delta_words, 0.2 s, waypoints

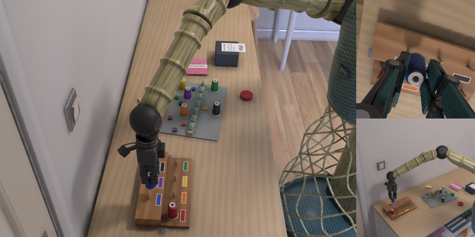R -84 933 787, 1 100 1, 6 -1 100, 26. Base. Camera 1080, 0 67 75, 100 0 0

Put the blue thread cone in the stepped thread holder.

R left 8 down 8 near 16 tipleft 1 close 4 B500500500
